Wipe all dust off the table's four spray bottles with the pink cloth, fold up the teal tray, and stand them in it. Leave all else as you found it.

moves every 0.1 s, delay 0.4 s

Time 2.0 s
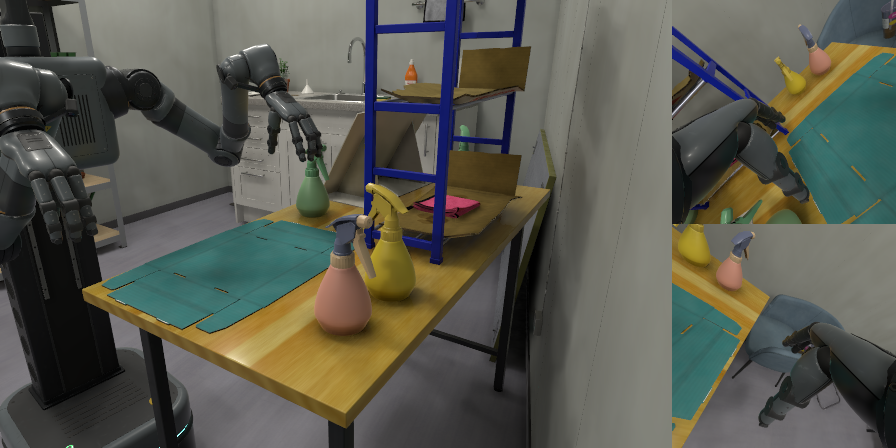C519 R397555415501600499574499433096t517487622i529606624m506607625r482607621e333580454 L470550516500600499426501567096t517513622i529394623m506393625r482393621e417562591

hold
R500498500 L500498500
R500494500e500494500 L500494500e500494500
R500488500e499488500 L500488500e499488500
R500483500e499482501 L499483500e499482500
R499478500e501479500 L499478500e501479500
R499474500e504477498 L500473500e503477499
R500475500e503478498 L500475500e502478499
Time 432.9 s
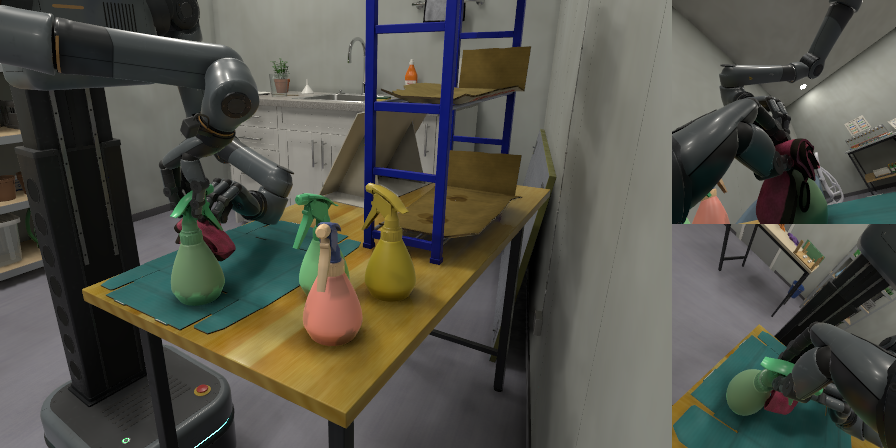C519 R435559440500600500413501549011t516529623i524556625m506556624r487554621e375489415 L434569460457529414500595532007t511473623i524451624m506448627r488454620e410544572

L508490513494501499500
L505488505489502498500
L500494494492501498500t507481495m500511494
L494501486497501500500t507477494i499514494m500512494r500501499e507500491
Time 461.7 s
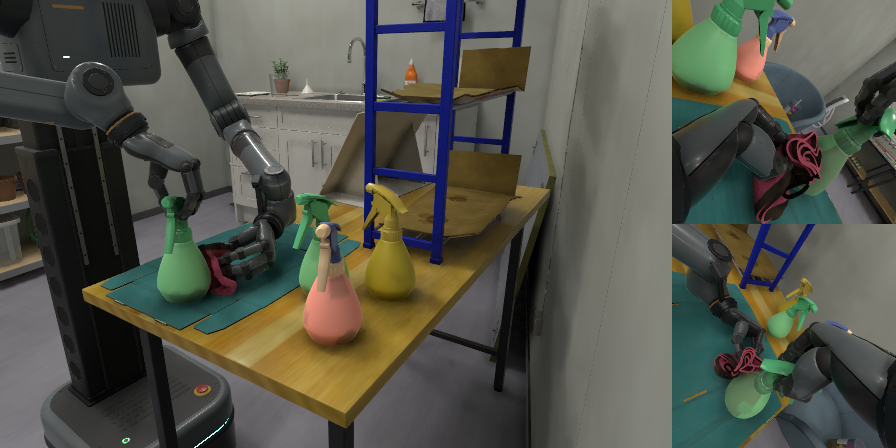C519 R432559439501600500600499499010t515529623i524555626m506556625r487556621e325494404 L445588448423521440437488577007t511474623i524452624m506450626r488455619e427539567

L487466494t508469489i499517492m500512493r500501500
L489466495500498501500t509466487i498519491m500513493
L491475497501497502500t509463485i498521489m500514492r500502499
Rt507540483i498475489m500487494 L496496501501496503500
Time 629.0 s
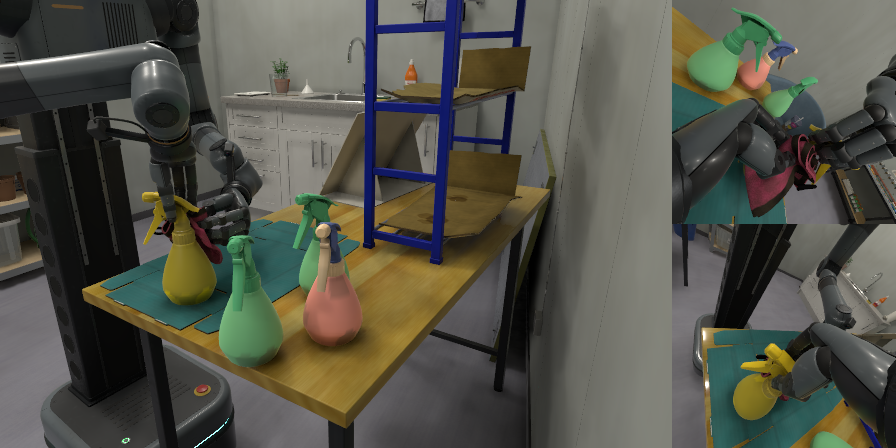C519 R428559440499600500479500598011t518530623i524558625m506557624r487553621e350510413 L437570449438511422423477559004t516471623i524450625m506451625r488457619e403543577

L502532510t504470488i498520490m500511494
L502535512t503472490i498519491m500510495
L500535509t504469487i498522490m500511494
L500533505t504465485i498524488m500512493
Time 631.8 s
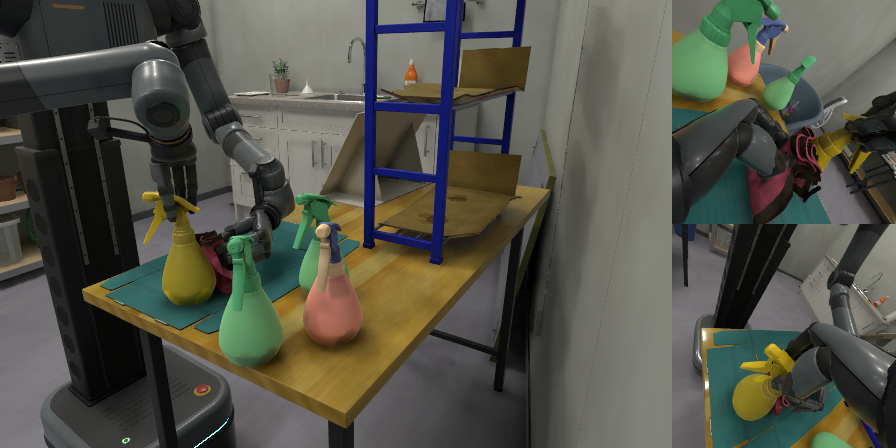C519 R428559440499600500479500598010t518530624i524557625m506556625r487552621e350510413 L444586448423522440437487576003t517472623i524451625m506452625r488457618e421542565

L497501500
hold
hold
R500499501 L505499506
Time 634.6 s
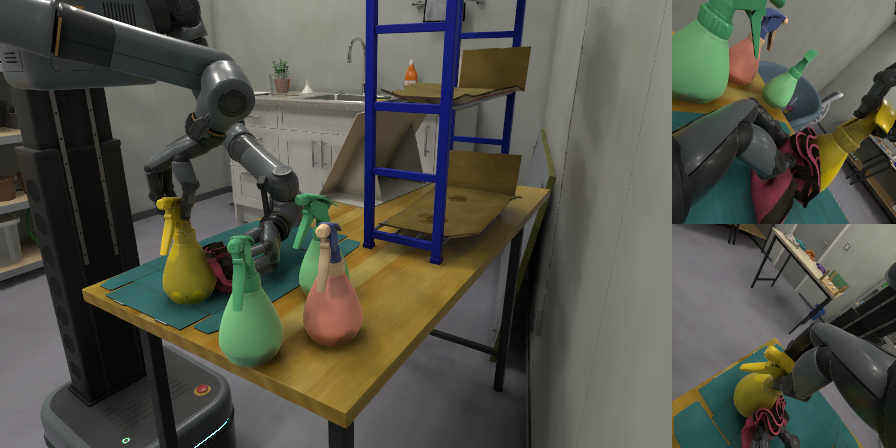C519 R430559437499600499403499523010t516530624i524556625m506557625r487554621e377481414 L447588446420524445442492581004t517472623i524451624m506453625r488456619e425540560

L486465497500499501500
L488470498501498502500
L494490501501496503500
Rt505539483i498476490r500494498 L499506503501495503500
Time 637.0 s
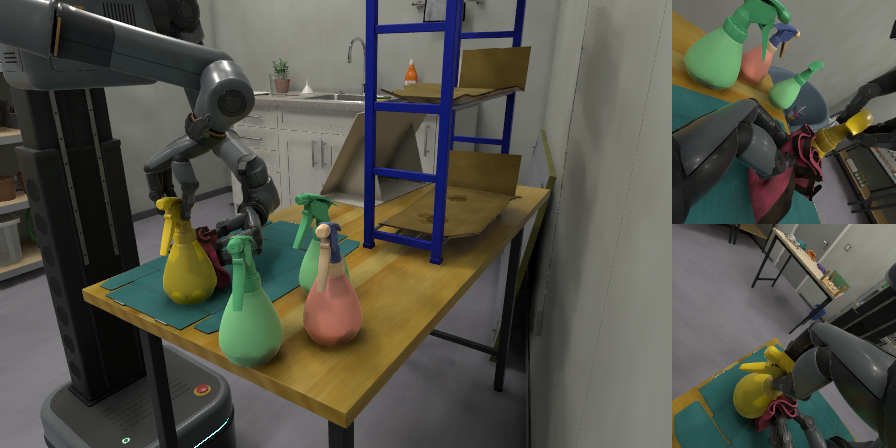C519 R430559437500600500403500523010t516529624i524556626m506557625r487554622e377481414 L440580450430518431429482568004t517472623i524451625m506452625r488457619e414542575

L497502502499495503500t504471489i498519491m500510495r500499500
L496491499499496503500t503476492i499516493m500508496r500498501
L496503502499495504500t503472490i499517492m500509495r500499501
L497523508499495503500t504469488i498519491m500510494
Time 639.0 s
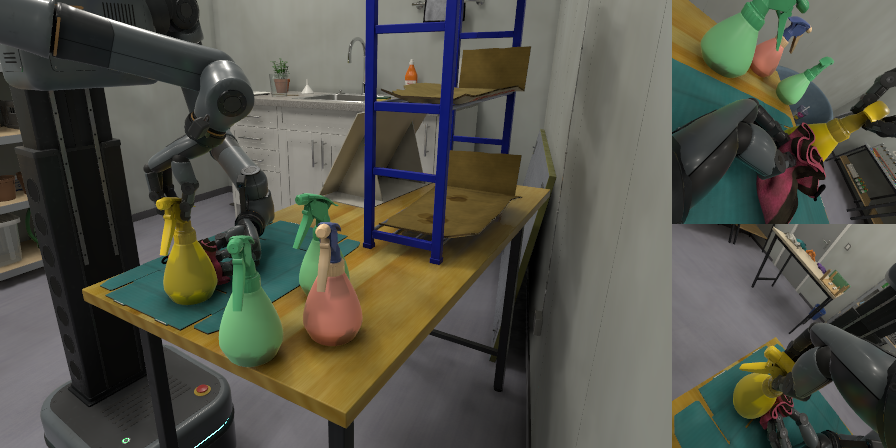C519 R431559437500600500403500523010t516529624i524556626m506556625r487553622e377481413 L441588454432515428426480565004t516472623i524451624m506452625r488457619e412543576

R505504497501511500500 L505474535481510471500t503471489i498519491m500510495
R501507499 L502477527481509471500t503467487i498521490m500511494r500501499
R500506500500500499500 L497480514480507471500t503465485i498523489r500502499
R499505500 L492483500479504471500
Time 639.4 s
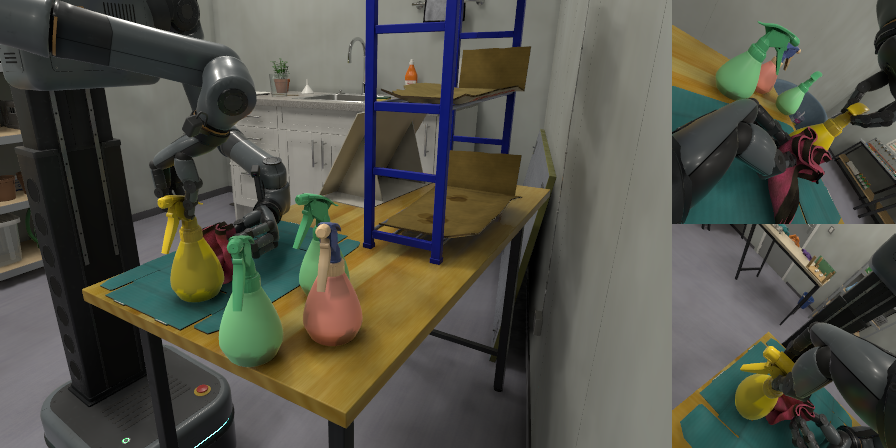C519 R434557436500600500410499544010t516529624i524556626m506556625r487553622e376482413 L447581468431521431430505572004t517472623i524450625m506452625r488456620e410541584

R499505499500500500500 L487488485477501471500m500511494
L484491473476499472500e500506478
Re502499501 L483493466476498472500t501468487i498521490m500509494e512503481
L484494466477497473500t500475491i499517492m500507495r500499500e517502480
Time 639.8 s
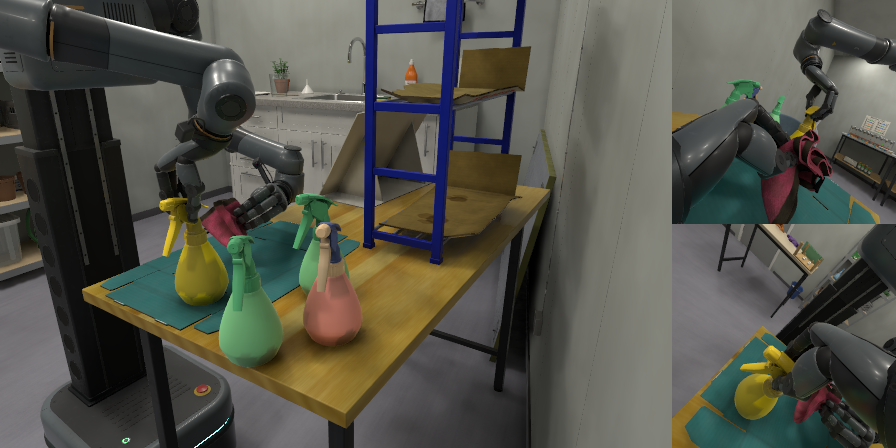C519 R435559435500600500413500549010t516529624i524556625m506556625r487553622e376483414 L447572478436532431451553570003t519471623i524451625m506453625r488457619e406542583

L487496472481497478500t499481495i499513495m500505497r500498501e515501481
R499505500 L489498478486498484500t498484495i499512495m500504497r500497501e512500484
L490501479493499492500r500498501e507501484
L490504478498500497500m500505497
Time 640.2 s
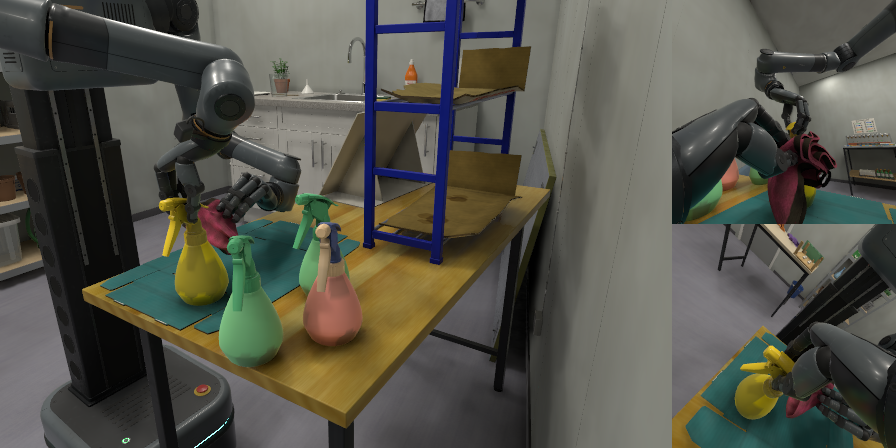C519 R435559435500600500413500549010t516529624i524556625m506556625r487552621e377483414 L442569468449531420477585548002t520471623i524450625m506454625r488457619e407543576

L490506479
L492506482
L494505485
L496504489
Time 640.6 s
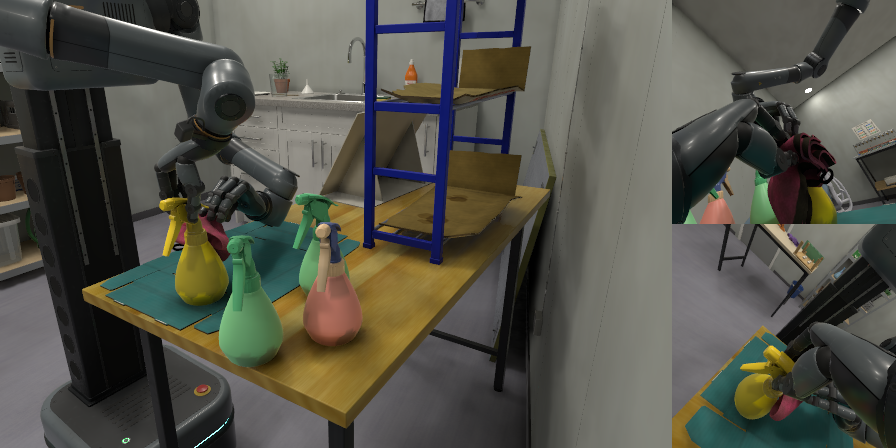C519 R435559435500600500413500549010t516529624i524556625m506556625r487553621e377483414 L437567457459524412497596528003t520471623i524449625m506453624r488455620e412544568

L497502493
Lt499480494i499515494m500506497
Lt499476492i499517493r500501500
Lt500473490i498519491m500507496
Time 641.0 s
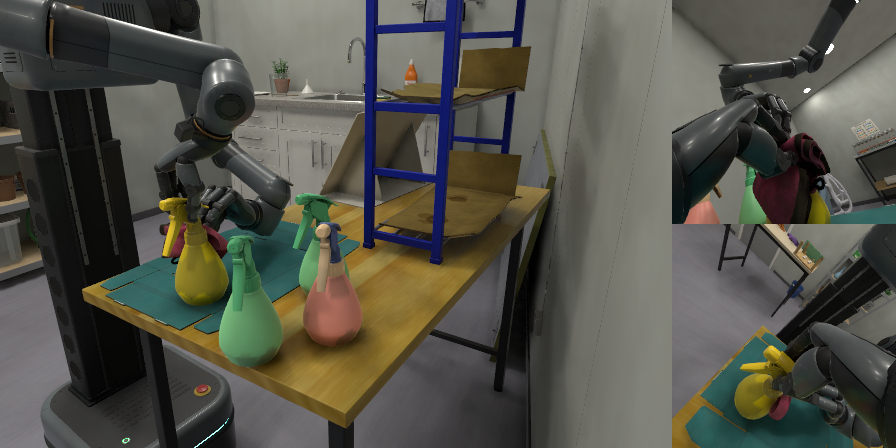C519 R435559435500600500413500549010t516529624i524556625m506556625r487552621e377482414 L433570449459524412498596527003t520471623i524450625m506453624r488455620e412544561

Lt500469488i498520490m500508495r500501500
hold
L502502496t501467486i498522489m500509495
L513502491t501466485i498523488r500501500
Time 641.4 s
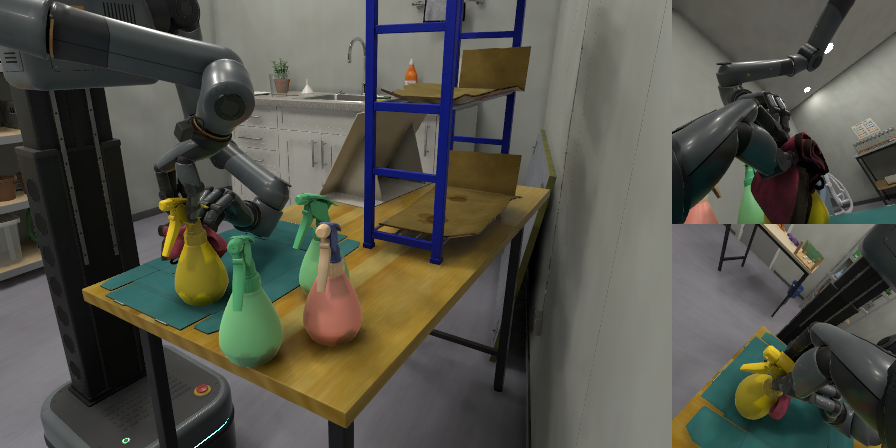C519 R434559435500600500413500549010t516529624i524556625m506556625r487552621e377483414 L433570449459524412498596527003t521471623i524450625m506454624r488456619e411544561

L524501486
Rt503541482m500488495r500497499 L530501483
Ri498474488m500491496r500501501 L526501485
Rt498541481r500498499 L505500494m500510494
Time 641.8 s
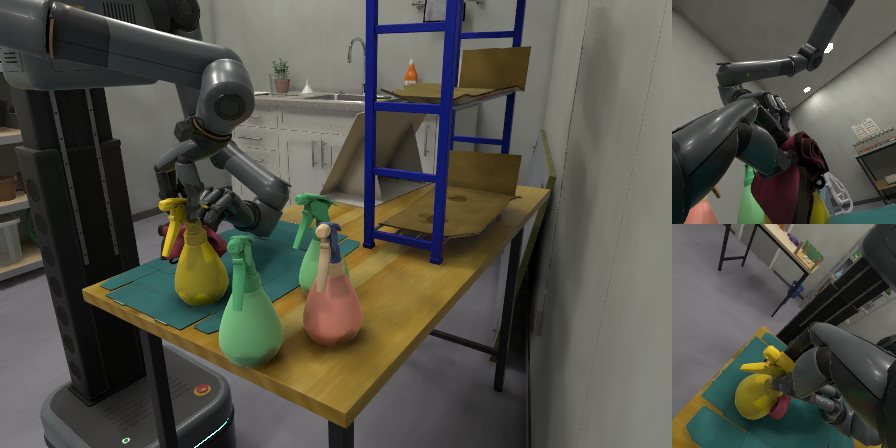C519 R435559435500600500413500549010t517529624i524556625m506556625r487552621e377483414 L433570449459524412498596527002t521470623i524450625m506454624r488456619e411544561

L483500505
L471501511
L474500509
L496500500
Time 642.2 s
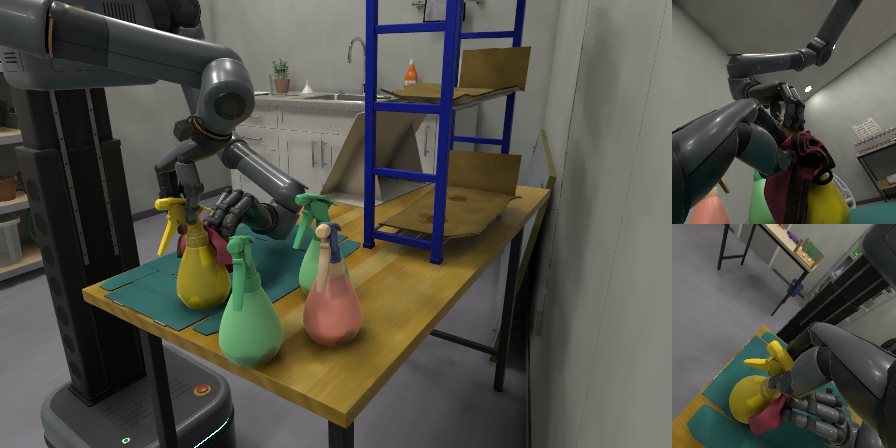C519 R435559434501600500414501550010t522529624i524558626m506552625r487548620e376482413 L444570444458524412498596528002t521470623i524449625m506453624r488457619e419542554

L517501491
Rt501541482i498476489r500494497 L528501485t500470488i498522490m500509495r500499500
L525500486t501466485i498524488m500510494
L504500495
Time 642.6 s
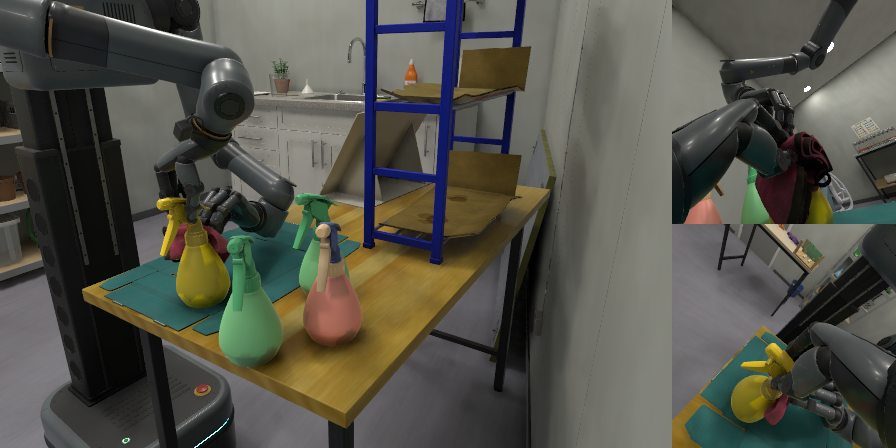C519 R435559435501600500413501550010t518529624i524557626m506555625r487551621e377482414 L434570448459525412498596528002t521470623i524449625m506453624r488458619e412544559

L482501505
L470501511
L474500509
L497500500
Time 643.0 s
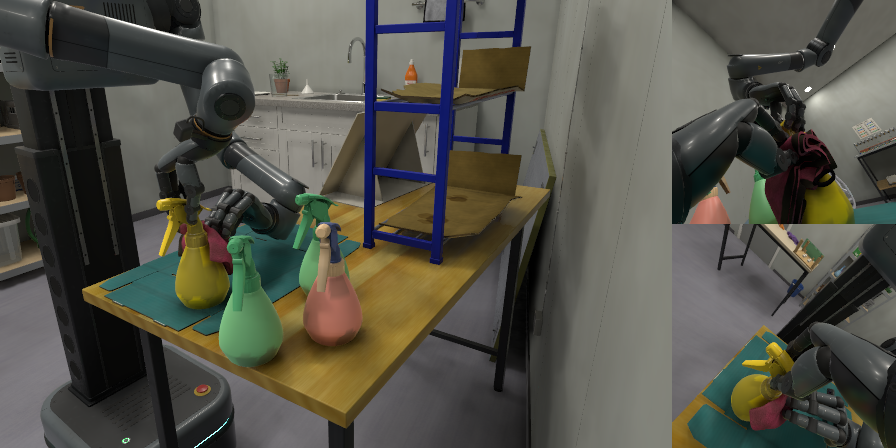C519 R435559434500600500414500550010t519529624i524557626m506554625r487549620e377482414 L444569445459524412498596528002t521470623i524450625m506453624r488457619e418542554

L519501491
L529501486t500469488i498521490m500509495
L524501487t500472490i498519491m500508496
L502501495t500469488i498521490m500509495
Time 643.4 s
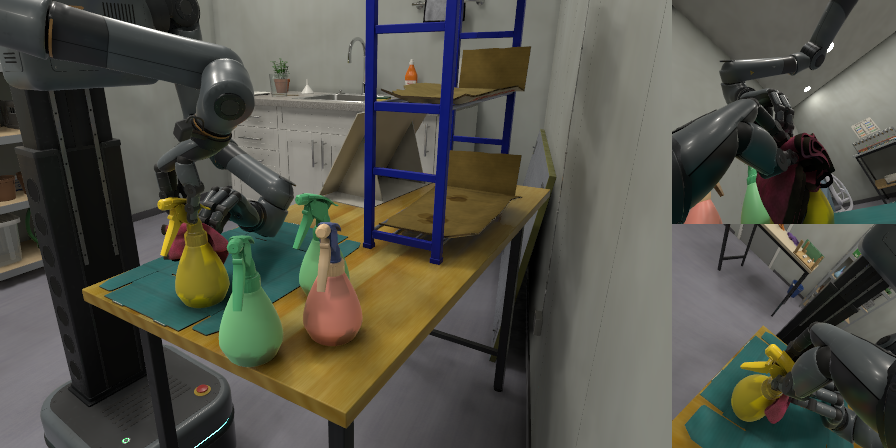C519 R435559435500600500413500550010t517529624i524556626m506555625r487551621e377482414 L434570448459525412498596528002t521470623i524450625m506453624r488457619e411544560

L481501505t501466485i498523488m500510494
L470501511
Rt500541481 L471501511
L483500507
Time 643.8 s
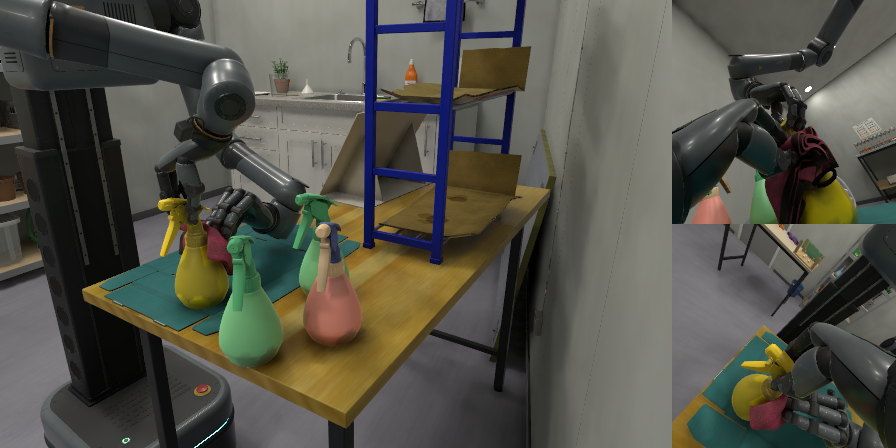C519 R435559434500600500414500550010t518528624i524556626m506554625r487550620e377482414 L444570445459524412498596528002t521471623i524450625m506453625r488457619e418542554

hold
Lt500473490i498519491m500508496r500499500
Lt499480494i499515494m500506497r500498501
Lt498484496i499513495m500504498
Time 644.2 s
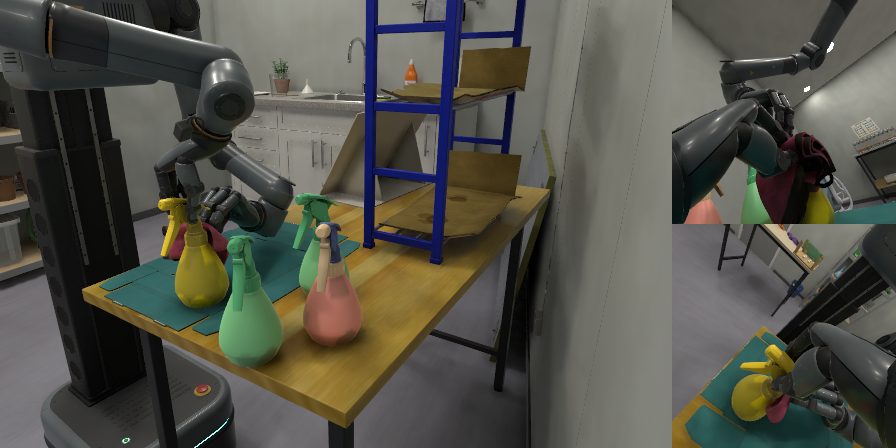C519 R435559435500600500413500550010t516528624i524556626m506555625r487552621e377482414 L433570449459525412498596528002t521470623i524449625m506453624r488457619e409544560

Lm500505497
hold
R499501501 L504499503504500504500t498483495e506500509
R499497501 L508499506509500508500e507499518
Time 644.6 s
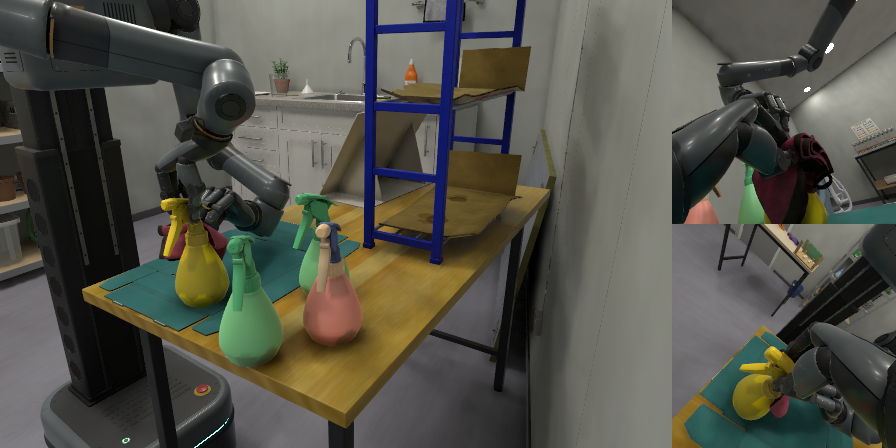C519 R435559435500600500413500550010t515528624i524555625m506555625r487552621e377482414 L433570449459525412498596528003t521470623i524449625m506453625r488456619e409544560

R498495501500508500500 L513498511515500513500t499480493i499514494e507498525
R497495502500518500500t504541482i498478490r501491496 L517497514520499517500t499476491i499516493m500507496e509496531
R495496504500530500500 L519497516523499519500t500472490i499518492r500501499
R494498507500540500500 L521496516524499520500t501469488i498519491m500508495
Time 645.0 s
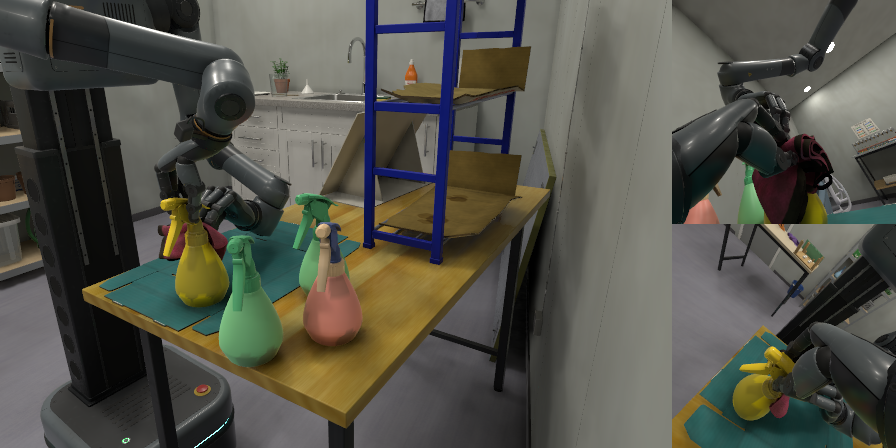C519 R435559435500600500413500550010t515528624i524555625m506555625r487553621e377482414 L433570450458526413496595530003t520471624i524450625m506453625r488455620e409544562

R494499506500546500500e465497482 L521497517524499520500t502465485i498521489m500509494r500502499
R495499507501548500500e463494483 L521497516524498521500t503464484i498521489m500510494r500501500
R497498507501548500500e461493485 L522497515524498521500
R498498508500547500500e459490487 L522498514523499521500
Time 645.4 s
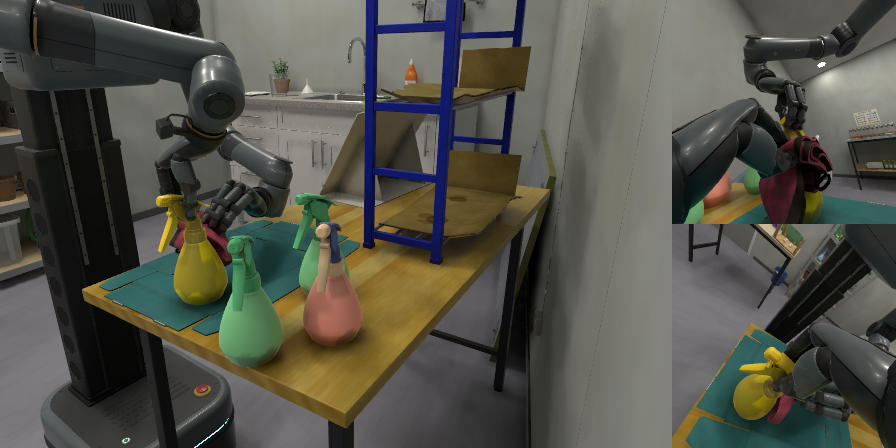C519 R433557437500600500434500575011t515528624i524555626m506555626r487553621e368482409 L441569456449540423472576558003t519472624i524451624m506453624r488456619e417541578

R499499507500547500500e462488490 L519501510522500521500t504466485
R499499507500547500500e466486493 L517504506520500519500t503473490i499516492m500507496r500499500
R500499506500543500500e471484495 L513507500514499515500t503476492i499514494m500506497
R501498505500537499500t505541482r501491495 L507509495509499511500t504472490i499516492m500508496
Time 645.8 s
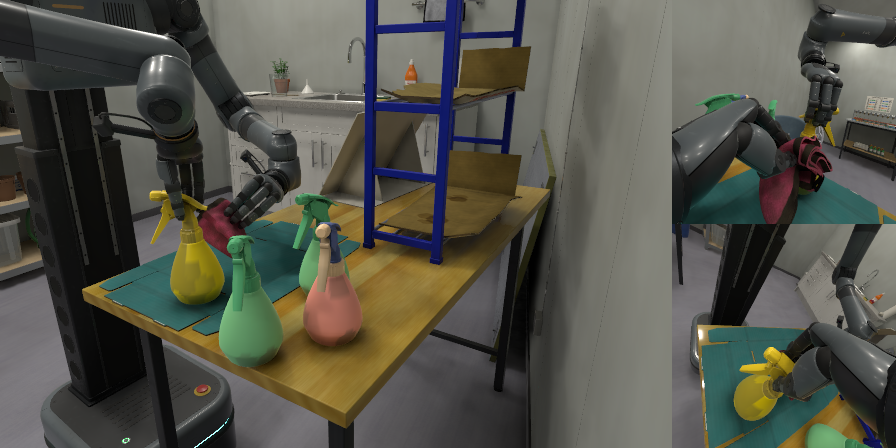C519 R432558439500600500490500599011t515528624i524555626m506555626r487553621e356480403 L449568462439547436454544577003t517472624i524451624m506453624r488457619e429534587

R501498505500533499500 L503510493506500509500t503477493i499514494m500506497r500499501
R501498505500532499500 L503511489503500508500t503480494i499511495m500505497r500499501
R502499505500532499500e480523502 L500514485500500507500t502482495i499510496m500505498r500499501
R502499504500533499500e477535504 L499516482499500506500t503478493i499512495m500506497
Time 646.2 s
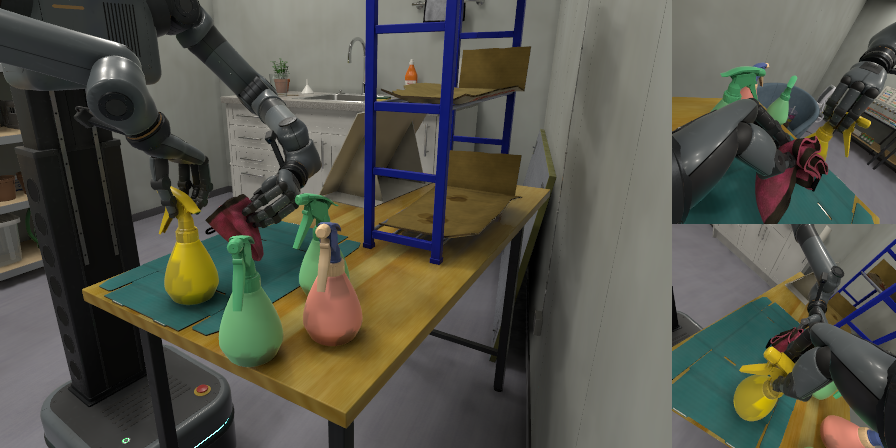C519 R432558441498600500555501584010t515528624i524555626m506555626r487553621e342474400 L455570465426544449447508584004t516472624i524451624m506453624r488456619e444525588

R502499502499538499500 L497520476498500506500t503474491i499514493m500507496r500501500
R503499502499543500500 L496524471496500506500t504471489i499516492m500508495r500501499
R504498501499538499500 L496521475496500506500t505468487i499518491m500509495r500502499
R503499500499528499500 L496517481498500504500t505465486i498520490m500510495
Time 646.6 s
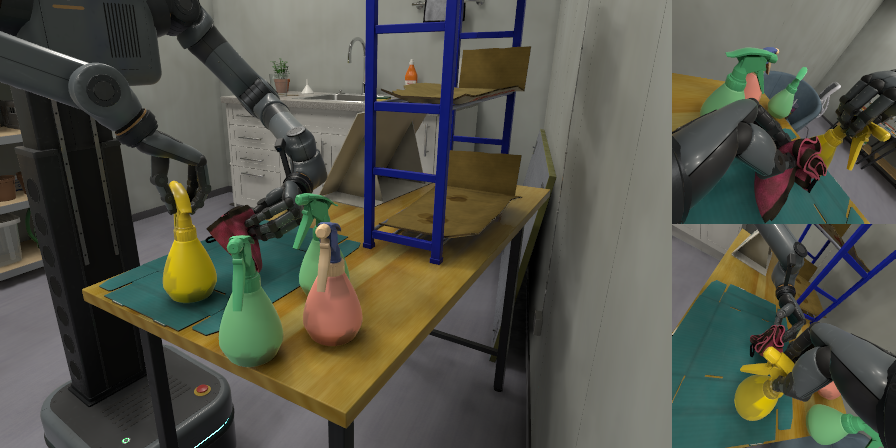C519 R432558443499600501588501548011t515528624i524556626m506555625r487552621e335476400 L456575461421536451447497584004t516473624i524452624m506453624r488455620e445527580

R502503501499514500500 L490511485499500502500t505464484i498521489
R500507502499505500500 L482507487m500510494
R500505501t506541482r501492496 L482505490e496503497
R499505500 L485504492t504469489i499516492m500508496e498502498
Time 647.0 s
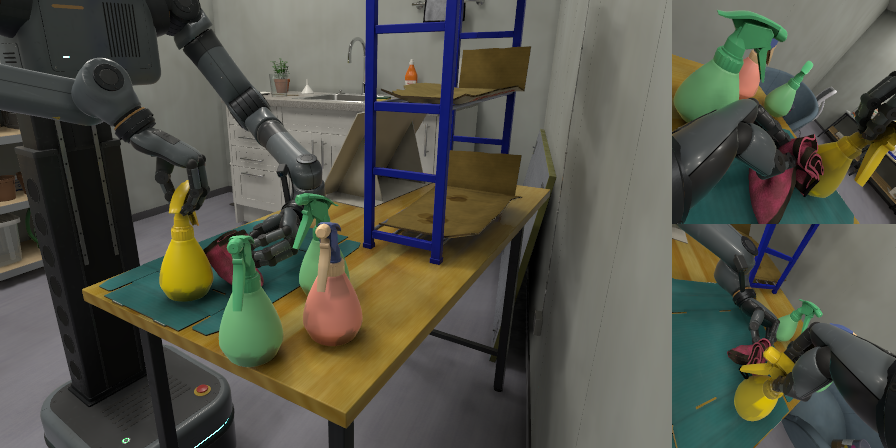C519 R433558444499600502600501493011t515528624i524556626m506555625r487552621e330492403 L455583450417526450447496585003t516472624i524452624m506453624r488456619e441532563

L492503495t503477493i499512494m500506497r500498500
Lt503480494i499511495m500505497r500498501
Lt503477493i499513494m500506497
Lt504473491i499516493m500508496
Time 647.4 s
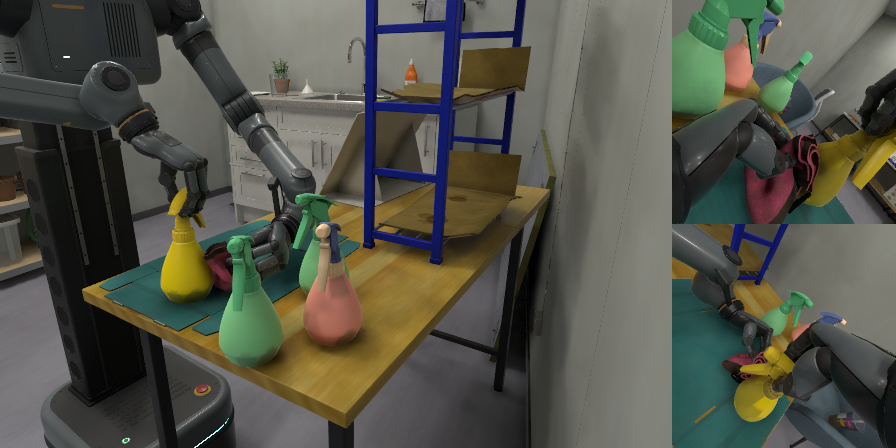C519 R434559444500600501598500480010t515528624i524555626m506555625r487552621e331496404 L449587444417524450448496585003t516473623i523453624m506453624r488457619e438534557

L498501498t504468488i498519491m500509495r500502499
L500503495499502499500t505465486i498520490m500510495
L500502493498504499500t505463484i498520489m500510494
L497489494499503499500
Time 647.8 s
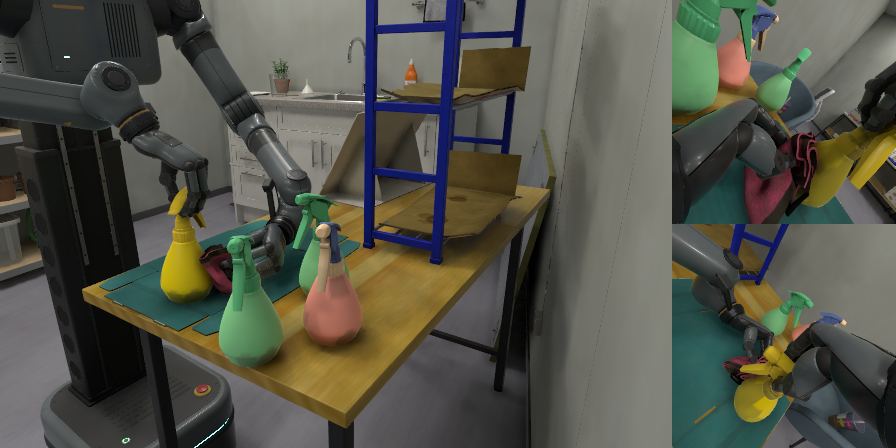C519 R434559444500600501598500480010t516528624i524555626m506555625r487552620e331496404 L448587443417524450447496585004t516472623i524451624m506452624r488455620e438534557

L493476496500501499500
L486467499500500494500
L482465501501499490500
L482465501501497494500
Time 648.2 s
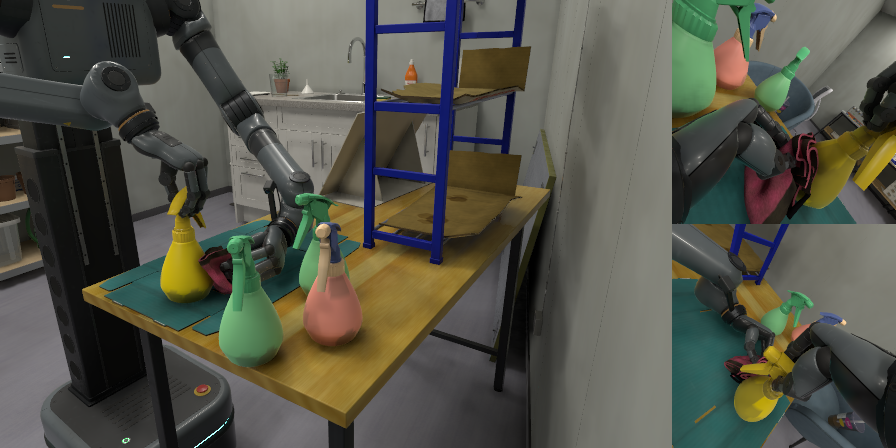C519 R434559444500600501598500480010t516528624i524555626m506555625r487552620e331496404 L448588442416524452450498587003t516473624i523453624m506453624r488457619e439533554

L485470500502496499500
L493487501502496500500
Rt506542482i498476489m500487494r500496498 L499505501502497499500
L501516502503497498500
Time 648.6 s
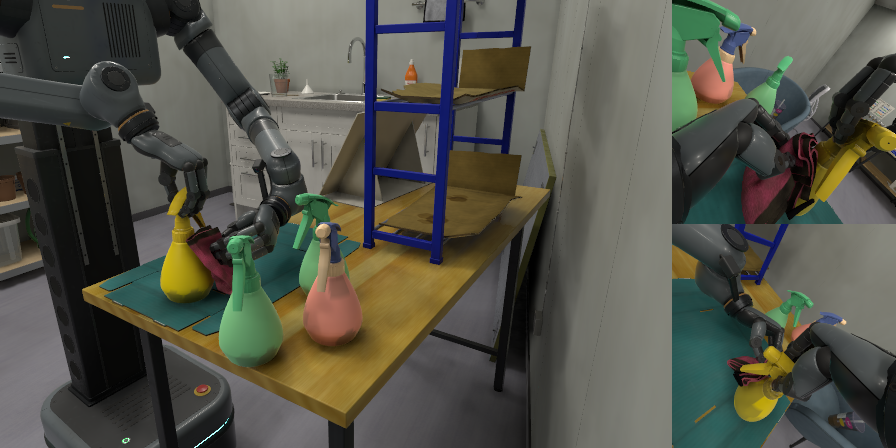C519 R434559444500600501598500480010t516528624i524555626m506555625r487552620e331496404 L443574442419534452449501586003t516472623i524452624m506453624r488457619e444530567

L502516502503497498500
L500504501502498499500
L497490500501498501500
L493484498500498504500
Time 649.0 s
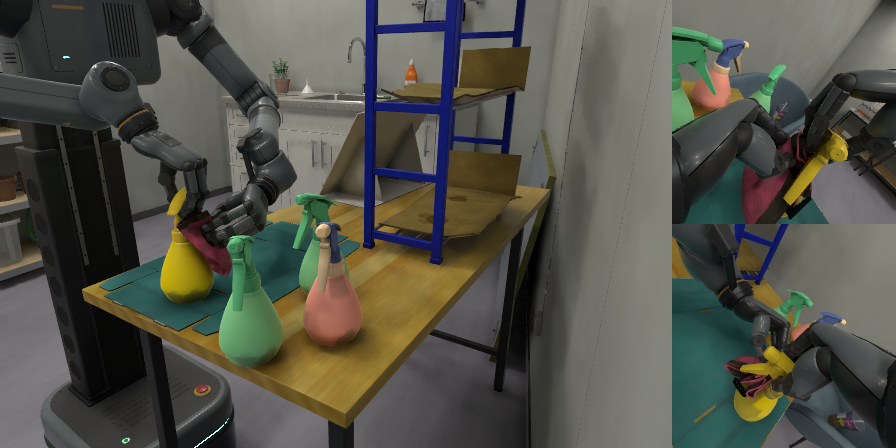C519 R434559444500600501598500480010t516528624i524555626m506555625r487552620e331496404 L441570442422536449445500584003t516472623i524452624m506452624r488457619e446528571

L492485497499499506500
L497496498500500502500
L502509499501501496500
L504516499500501495500
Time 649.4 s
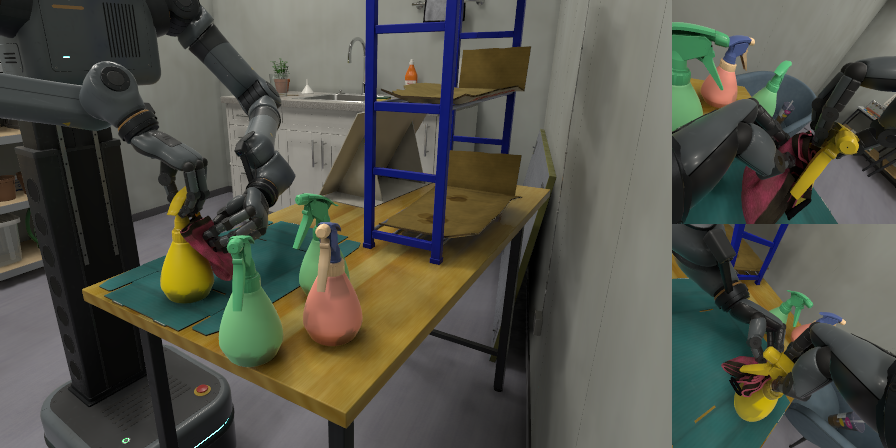C519 R434559444500600501598500480010t516528624i524555626m506554625r487552621e331496404 L441572443424539448442498582003t515472623i524452624m506452624r488457619e448526572

L503515499500501498500
L498498499499500504500
L493484499499498508500
L496497501500497507500
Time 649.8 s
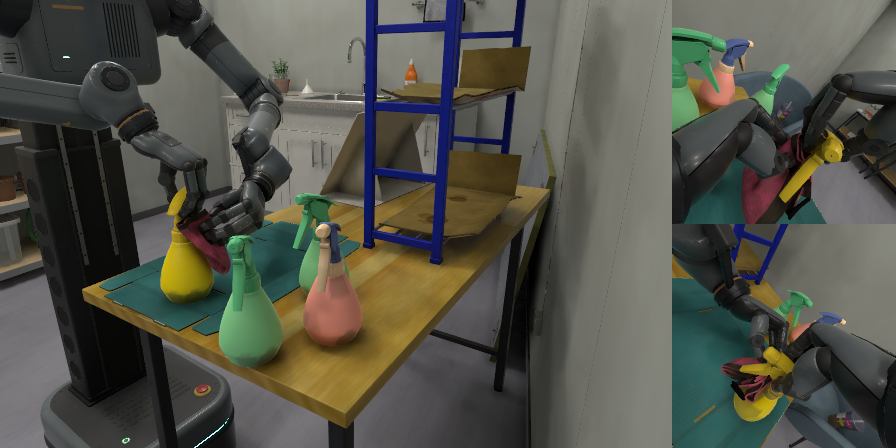C519 R434559444500600501598500480010t516528624i524555626m506554625r487552621e331496404 L440571443424539448442498582003t515472623i524452624m506452624r488457619e448527572

L503519503501497505500
L509533505499498507500
L512537505496499510500
L508537504497500508500
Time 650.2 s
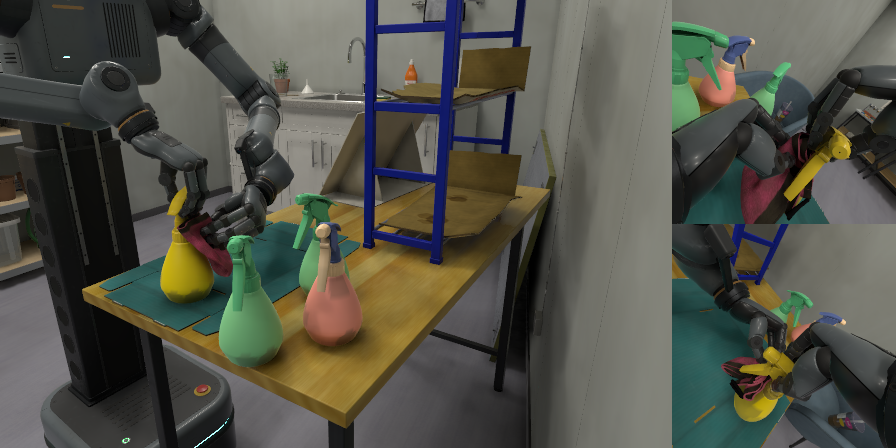C519 R434559444500600501598500480010t516528624i524555626m506554625r487552621e331496404 L440569443423534446442495581003t515472623i524452624m506452624r488457619e447527573

L504533502
L499521505501497502500
L494509508501494504500
L491504510502493504500
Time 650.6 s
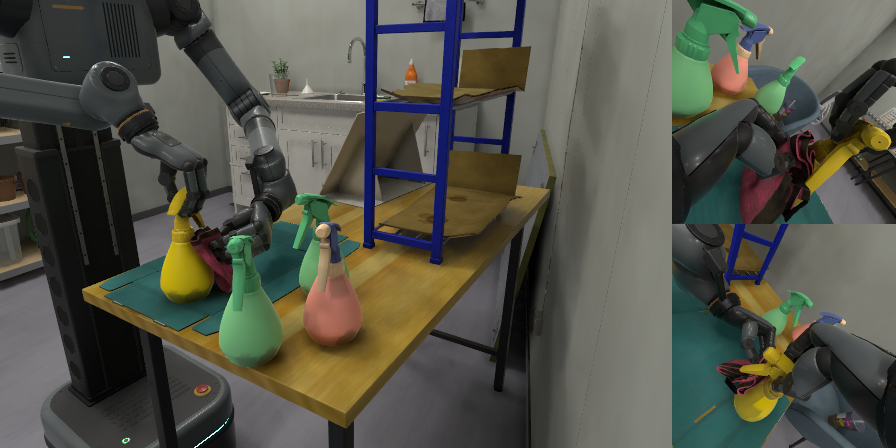C519 R434559444500600501598500480010t516528624i524555626m506554625r487552621e331496404 L444580445421526444440491580003t515472623i524452624m506452624r488457619e438534569

L490500508502492504500
L491489502501495503500
L493479496
L495473491499501500500
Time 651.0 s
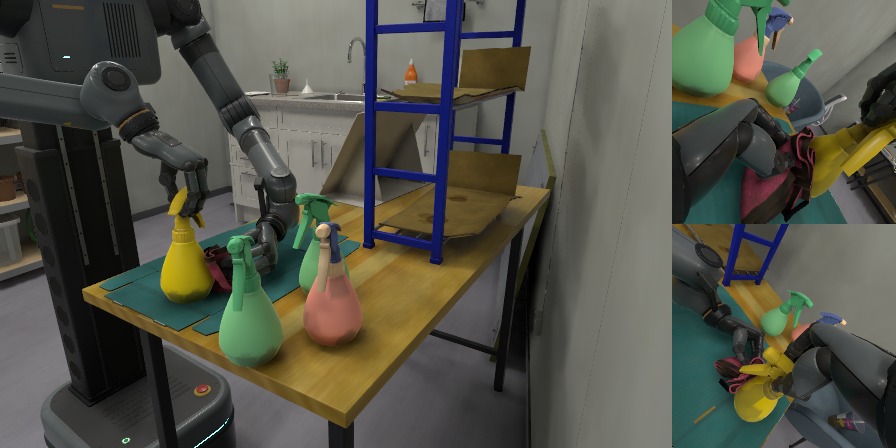C519 R434559444500600501598500480010t516528624i524554626m506554625r487552621e331496404 L445589447422521441438488577003t515472623i524452624m506452624r488457619e433537567

L495476490499502499500
L496495500500498502500
L495511509500493505500
L491508508500491506500
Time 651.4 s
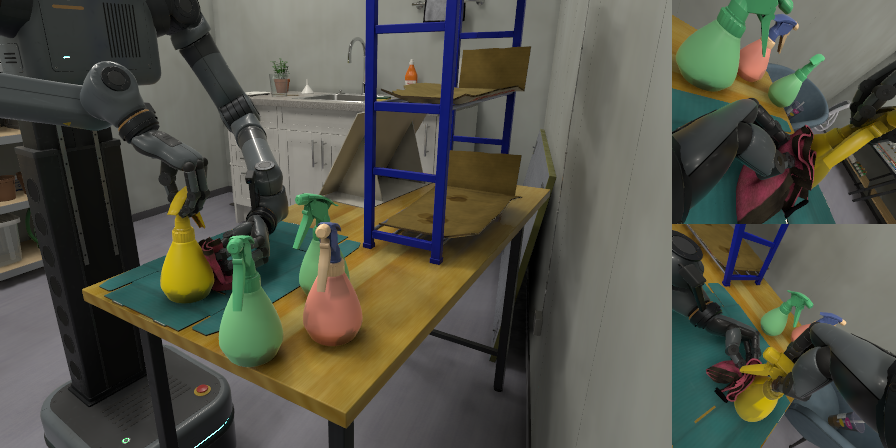C519 R434559444500600501598500480010t516528624i524555626m506554625r487552621e331496404 L442585449426520436433485573003t515472623i524452624m506452624r488457619e433536574

L489497502499492505500
L493501503499495503500
L498513505500498502500
L500521505
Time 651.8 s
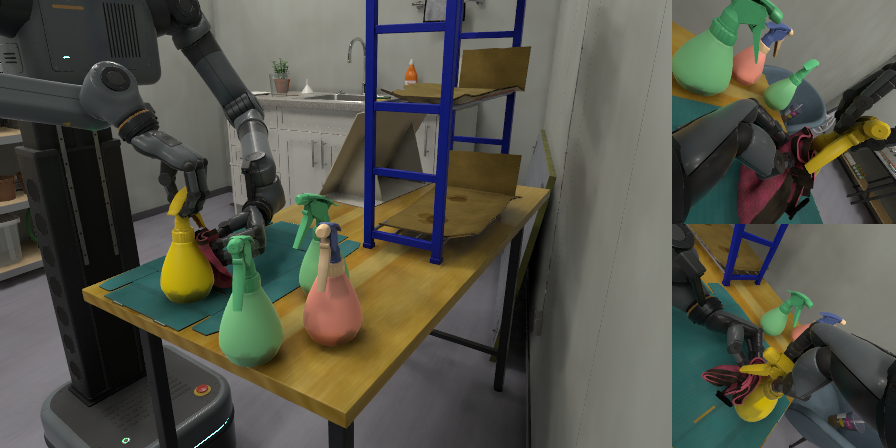C519 R434559444500600501598500480010t516528624i524555626m506554625r487552621e331496404 L440582450429518432430482569003t515472623i524452624m506452624r488457619e433535579

L499522503500499501500
L494515503499496503500
L490506504498493504500
L487503504498493504500
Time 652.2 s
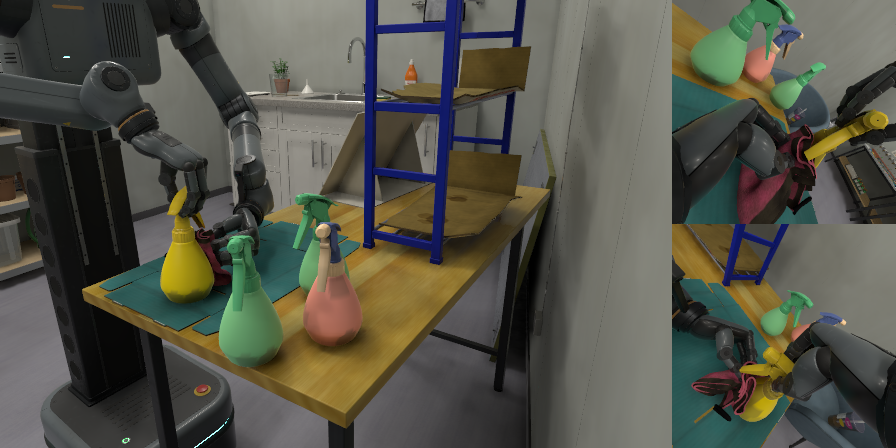C519 R434559444500600501598500480010t516528624i524555626m506554625r487552621e331496404 L439583452432515428427480565003t514472623i524452624m506452624r488457619e430536580

L488501503498493504500
L493492500
L497483496500498502500
L501478492
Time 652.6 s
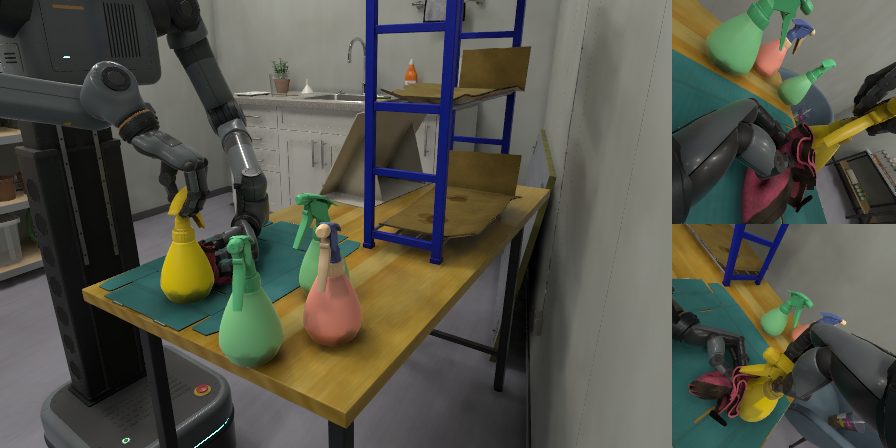C519 R434559444500600501598500480010t515528624i524554626m506554625r487552621e331496404 L437589454437511423423479560003t514471623i524452624m506452624r488457619e419540580

L502481492
L504496497500502499500
L504511502501503499500
L503512503501502499500
